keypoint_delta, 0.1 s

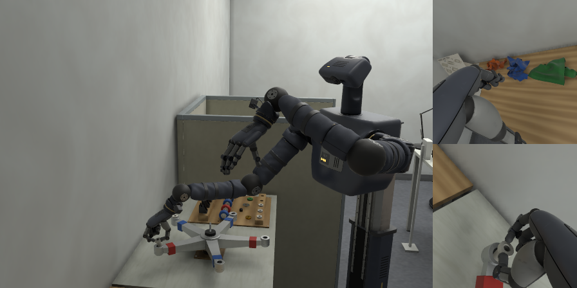R -232 817 1538, 3 100 -1, -99 3 -13, 9, tips 18 30 106, 18 64 106, 6 45 63, -10 43 56, -22 42 51. L 75 392 1205, 0 100 0, 90 0 43, 96, tips 15 12 123, 21 -106 124, 4 -106 125, -13 -107 122, -28 -104 102. Base. Camera 1672, 0 26 97, 100 0 0

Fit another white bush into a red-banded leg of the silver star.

R499507505497500489515500492t503522491i505477482m500499500r500500500l501499501 L498501500501499499501499499 B500500500
